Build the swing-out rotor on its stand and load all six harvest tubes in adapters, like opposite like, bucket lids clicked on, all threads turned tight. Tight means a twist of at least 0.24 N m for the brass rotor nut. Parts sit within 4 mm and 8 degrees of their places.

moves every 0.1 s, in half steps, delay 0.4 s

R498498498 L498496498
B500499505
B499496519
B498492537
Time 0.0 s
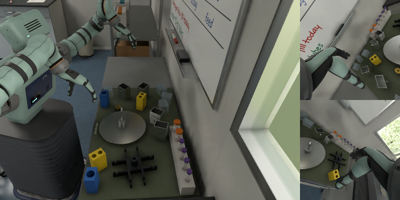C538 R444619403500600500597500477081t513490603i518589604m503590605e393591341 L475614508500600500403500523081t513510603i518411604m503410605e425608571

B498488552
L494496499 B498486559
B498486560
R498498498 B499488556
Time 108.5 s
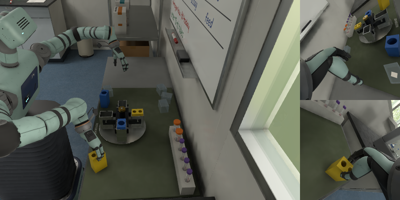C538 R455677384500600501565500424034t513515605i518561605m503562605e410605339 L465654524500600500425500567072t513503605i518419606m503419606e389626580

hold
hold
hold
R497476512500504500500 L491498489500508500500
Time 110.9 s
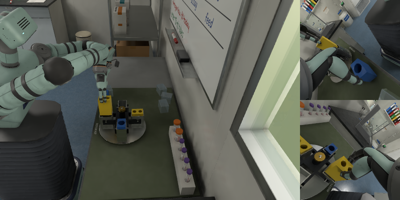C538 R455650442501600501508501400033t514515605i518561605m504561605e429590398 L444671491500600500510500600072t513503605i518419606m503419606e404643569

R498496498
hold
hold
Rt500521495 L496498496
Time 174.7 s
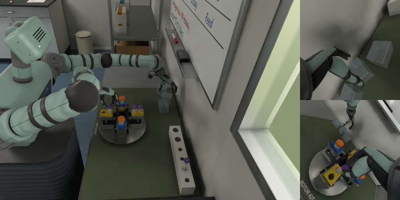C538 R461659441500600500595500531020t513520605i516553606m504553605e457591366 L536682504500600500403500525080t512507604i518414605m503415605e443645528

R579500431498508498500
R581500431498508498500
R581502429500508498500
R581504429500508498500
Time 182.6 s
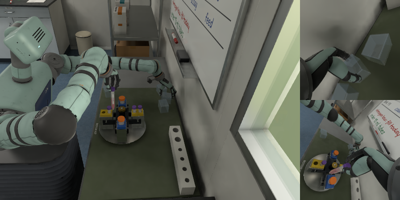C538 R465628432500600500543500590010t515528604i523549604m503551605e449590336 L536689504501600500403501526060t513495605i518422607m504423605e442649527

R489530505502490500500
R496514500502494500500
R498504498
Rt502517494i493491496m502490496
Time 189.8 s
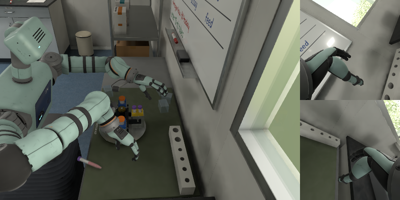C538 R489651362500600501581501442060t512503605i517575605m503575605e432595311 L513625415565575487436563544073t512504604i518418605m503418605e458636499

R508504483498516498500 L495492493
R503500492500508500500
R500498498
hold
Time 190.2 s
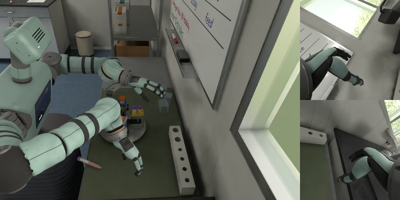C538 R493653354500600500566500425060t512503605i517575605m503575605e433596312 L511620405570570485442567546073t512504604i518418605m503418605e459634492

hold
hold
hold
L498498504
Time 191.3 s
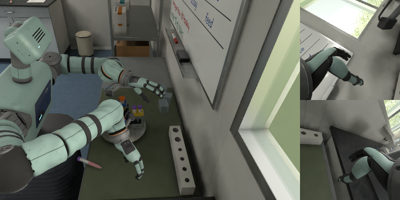C538 R494654352500600500562500422060t512503605i517575605m503575605e434596312 L511620405570570484442568545073t512504604i518418605m503418605e459634491

B479500500
L488492501500500498500 B464500501
B452500501
L484488502 B445500500
B444500500
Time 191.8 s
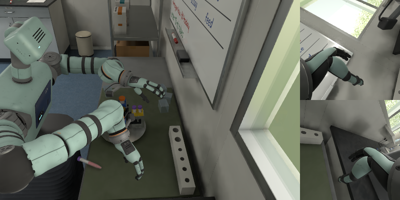C538 R492655352499600500562501422060t512503605i517575605m503575605e429596312 L509621405569571484441567545073t512504604i518418605m503418605e455634491

B449500501
B458500501
B471500500
B487500500
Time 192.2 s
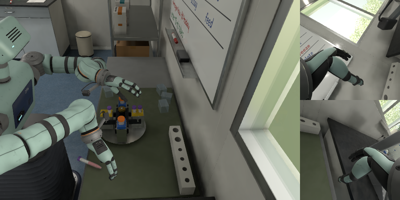C538 R469653351500600500562500422060t512503605i517575605m503575605e413596311 L486619404570569485443568546073t512504604i518418605m503418605e439634490

hold
hold
L482518500499502494500t500495500i500504500m501504500 B500500500
L450534497498506484500t500490500i500510500m501510500
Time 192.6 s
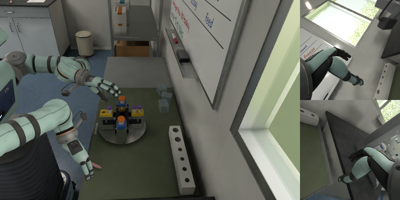C538 R453653350500600500563500422060t512503605i517575605m503575605e395597310 L470619404570570485442568545073t512504604i518418605m503418605e419634489

L432554495498508476500t500488500i500511500m500512500
L428572493499508472500t500489500i500511500m500512500
L432584493499510472500t500497500i500501500m500501500e478578522
L434588494499510472500t501488499i500507499m500503499e474572524
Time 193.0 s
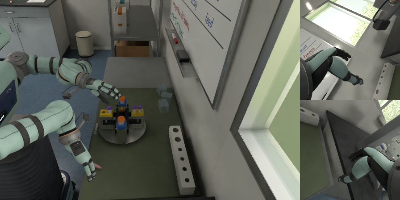C538 R455655350500600500563501422060t512503605i517575605m503575605e394596310 L470624403572568484445570546068t513501605i518421606m503420605e419636490

L432588493497510472500t500497500i500503500m500503500e468572521
L431586491497512472500t500494500i500505500m500505500e464568519
L433588491499512470500t501485497i500511498m500508499e464562517
L436592494499510470500t500502500i500499500m500501500e467556513
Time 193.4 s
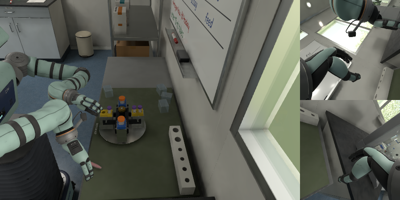C538 R454654350500600500563500422060t512503605i517575605m503575605e394596310 L455639401583551478464580548048t513490605i518431606m504430605e415652494

L442594494499510472500i500496500e467550509
L444596495497510472500t499509501e468546503
L446596495497510470500e470542495
L452596495499510472500m500499500e471540489
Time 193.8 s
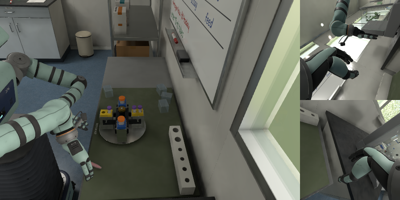C538 R454654350500600500563500422060t512503605i517575605m503575605e394596310 L440658399590530470487586548027t513478604i518440604m504437605e408668498

L460594496500508480500e469538485
L470586497499506488500e470536483
L482566498e477528486
L492542501
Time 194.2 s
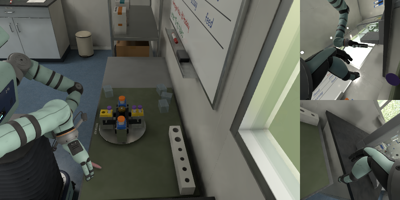C538 R454654350500600500563500422060t512503605i517575605m503575605e394596310 L429679397592509463510588547040t513487604i518434605m504435605e400678498

L496520502
L498506502
hold
L500498502
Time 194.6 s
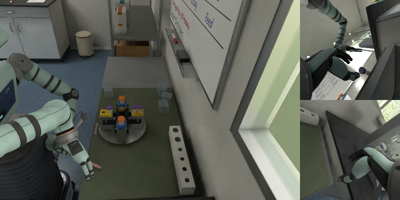C538 R454654350500600500563500422060t512503605i517575605m503575605e394596310 L423696396591502460519587546040t513487604i518434605m504434605e394686494

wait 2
L511496495500500498500
L523496488
L528496485500500498500
L525496486
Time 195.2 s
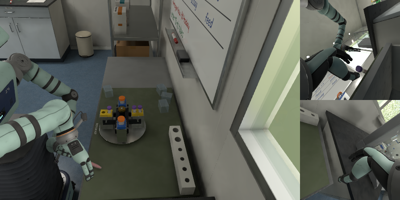C538 R454654350500600500563500422060t512503605i517575605m503575605e394596310 L423699397591502460518587546040t513487604i518434605m504434605e393688494

L517496492
L508496497
L504496498
L502498500500498498500
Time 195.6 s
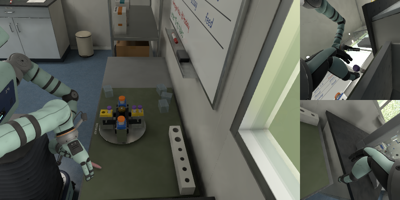C538 R454654350500600500563500422060t512503605i517575605m503575605e394596310 L427699394591501460519587546040t513487604i518434605m504434605e394687491

hold
L498496502500500500500
hold
hold
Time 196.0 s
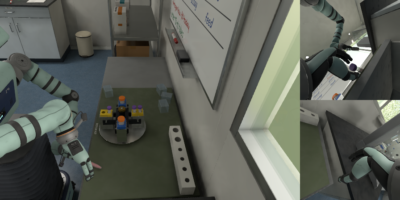C538 R454654350500600500563500422060t512503605i517575605m503575605e394596310 L430698393591501460519586546040t513487604i518434605m504434605e395686489

Lt500497500i500502500m500503500
Lt500495500i500505500m500505500
Lt500495500m500505500
Lt500495500i500504500m500505500
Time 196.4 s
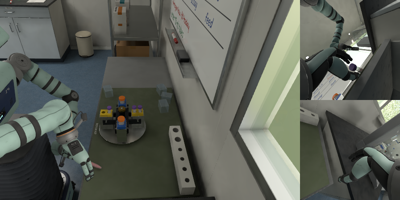C538 R454654350500600500563500422060t512503605i517575605m503575605e394596310 L431699393592501460520586547040t513487604i518434605m504434605e395687489

Lt500496500i500504500m500505500
Lt500496500i500504500m500505500
Lt500496500i500504500m500505500
Lt500496500i500504500m500505500
Lt500495500i500504500m500505500
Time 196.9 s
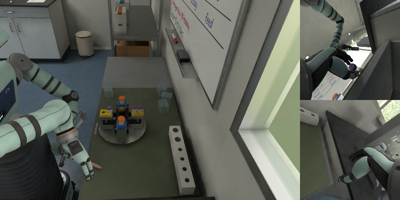C538 R454654350500600500563500422060t512503605i517575605m503575605e394596310 L431699393592501460520586547030t513482605i518439605m504440605e395687489

Li500504500m500505500
Lt500495500i500504500m500505500
Lt500501500i500499500m500505500
Lt500497499i500501499m500501499
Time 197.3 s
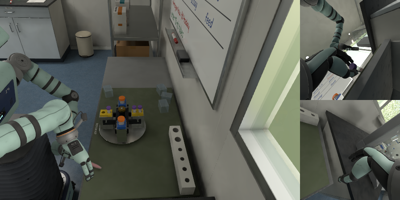C538 R454654350500600500563500422060t512503605i517575605m503575605e394596310 L431699393592501460520586547020t513478605i518444605m504446605e395687489

Lt501489497i500506498m500502498
Lt501482495i500510498m500503498
Lt501484495m500504498
Li499511497m500505498
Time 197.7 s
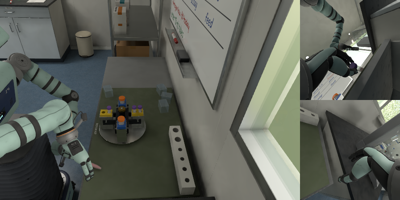C538 R454654350500600500563500422060t512503605i517575605m503575605e394596310 L431699393592501460520586547015t513476605i518446606m504451606e395687489

Li499512496
Lt502486495
Lt502485495i499513496
hold
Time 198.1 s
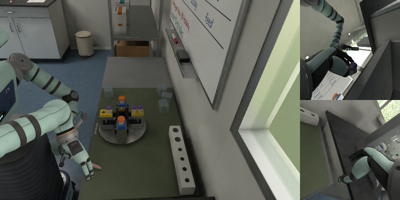C538 R454654350500600500563500422060t512503605i517575605m503575605e394596310 L431699393592501460520586547011t513473604i519446606m503452605e395687489

Lt502484495
L500494502t502483494i499513495
L500492500
L502488500t502482494
L504482500t502482493i498514495
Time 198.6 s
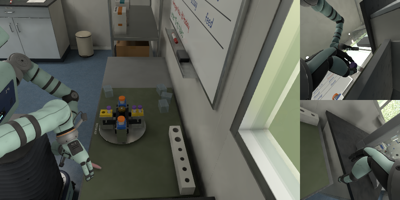C538 R454654350500600500563500422060t512503605i517575605m503575605e394596310 L431699393592501460520586547011t513473604i518446606m503453604e395687489

L508478499
L510476497t503481493
L518472496i499515495e518480496
L527468495
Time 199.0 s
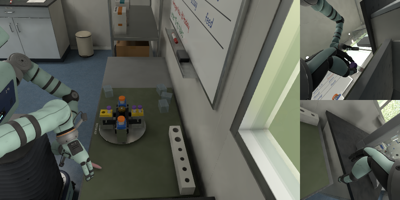C538 R454654350500600500563500422060t512503605i517575605m503575605e394596310 L431697393592501460520586547011t512473604i519446605m503453604e395686489

L537466492
L543466490
L541468492
L537472494
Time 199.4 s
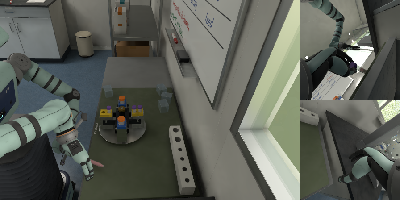C538 R454654350500600500563500422060t512503605i517575605m503575605e394596310 L434693392592501460520586547011t513473604i517446605m503453604e398683489

L525480494
L514484497
hold
hold
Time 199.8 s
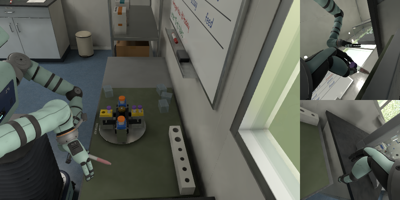C538 R454654350500600500563500422060t512503605i517575605m503575605e394596310 L443686389592501460520586547011t513473604i517446605m503453604e402678488

L498496502
hold
L498492500
L498474502500500502500
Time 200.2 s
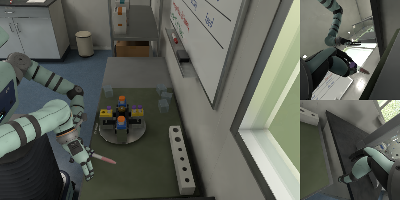C538 R454654350500600500563500422060t512503605i517575605m503575605e394596310 L448683388592501460520586547011t513473604i517446605m503453604e404676487

L502452502504502504500e521470514
L509440507509504513500e530448527
L513436511516506524500t502481493i500516494m501503499e533436535
L515434515519508528500e530426541
L516434520519508528500e528416541
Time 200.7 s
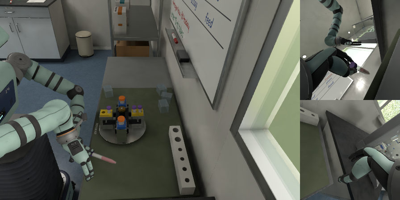C538 R454654350500600500563500422060t512503605i517575605m503575605e394596310 L448681388592501460519586547011t513473604i517446605m503453604e404676487

L518436524519508528500e524406541
L515438528519508530500e520398540
L515440532519508530500e512388539
L515442536519508530500e502380536
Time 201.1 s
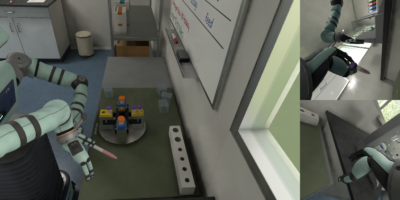C538 R454654350500600500563500422060t512503605i517575605m503575605e394596310 L451669390588520457508583555011t513473604i519446605m504452605e411662495

L512444537519508530500e491376533
L510448541519508530500e481376530
L510450543521508530500
L510454545521508530500
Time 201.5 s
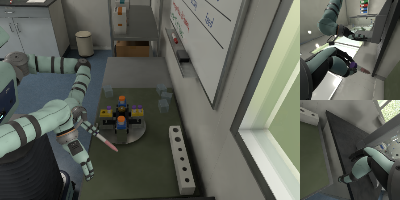C538 R454654350500600500563500422060t512503605i517575605m503575605e394596310 L454657396578545457494574567011t512473604i519446605m504452605e415640504

L507454547519508530500
L503458547519508530500
L501460548521508530500
L501460550521508530500
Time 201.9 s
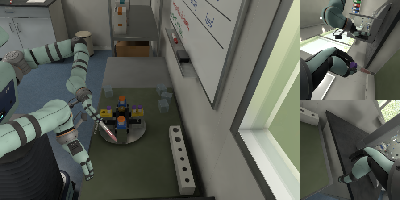C538 R454654351500600500563500422060t512503605i517575605m503575605e394596310 L457647405563567461483561578011t512473604i519446605m504452605e411612510

L499462550521508530500t504481493i498516494
L499466552521508530500e452428433
L497474554521508530500e474462455
L496482558523508530500e491484471
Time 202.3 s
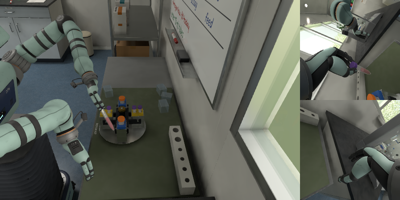C538 R454654351500600500563500422060t512503605i517575605m503575605e394596310 L458639415543585469477544587011t512473604i519446605m504452605e399584508

L494488560523508530500e503500486
L490500557521508528500e516512500
L487522553518506522500e520522518
L485544547513504515500e523530532
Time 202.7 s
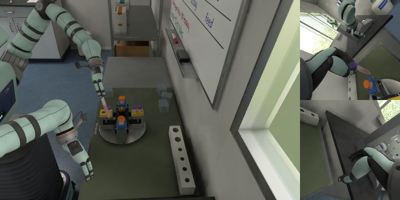C538 R454654350500600500563500422060t512503605i517575605m503575605e394596310 L457632427521596479475526593011t513473604i519446605m504452605e388567496

L489546529e523530530
L495534510502500502500e520526520
L496520500e517520512
L496508500e511514507
